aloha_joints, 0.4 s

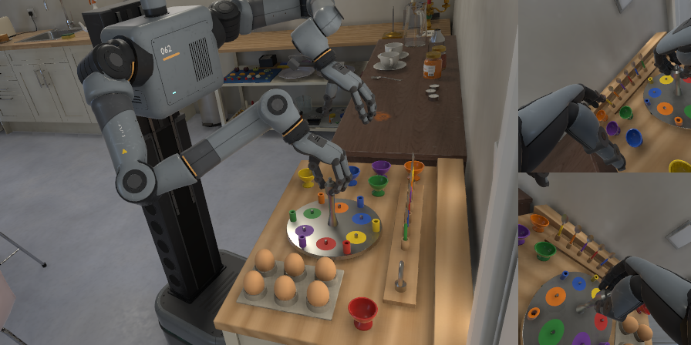R joints 28 28 -41 111 12 -83 45, 573 -65 131, 4 -3 -100, 99 16 3, 20, tips 17 29 123, 25 64 124, 6 67 125, -14 60 121. L joints 63 74 -58 119 -122 72 -116, 520 138 211, 0 0 -100, -100 0 0, 96, tips 17 13 122, 29 -106 123, 6 -107 125, -18 -107 121. Torso joints 681. Base. Camera 971 -782 655, -56 66 -50, 81 57 -14
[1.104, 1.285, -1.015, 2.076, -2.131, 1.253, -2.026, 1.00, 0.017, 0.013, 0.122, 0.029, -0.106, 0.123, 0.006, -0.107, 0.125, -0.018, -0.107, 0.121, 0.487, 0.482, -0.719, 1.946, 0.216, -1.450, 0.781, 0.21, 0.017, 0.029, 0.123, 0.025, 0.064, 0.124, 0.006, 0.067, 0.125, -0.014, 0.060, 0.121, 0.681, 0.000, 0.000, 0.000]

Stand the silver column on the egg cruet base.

[1.105, 1.285, -1.015, 2.075, -2.131, 1.253, -2.027, 1.00, 0.017, 0.013, 0.122, 0.029, -0.106, 0.123, 0.006, -0.107, 0.125, -0.018, -0.107, 0.121, 0.487, 0.481, -0.717, 1.944, 0.216, -1.451, 0.783, 0.32, 0.017, 0.021, 0.123, 0.026, 0.071, 0.124, 0.006, 0.074, 0.125, -0.015, 0.069, 0.121, 0.681, 0.000, 0.000, 0.000]
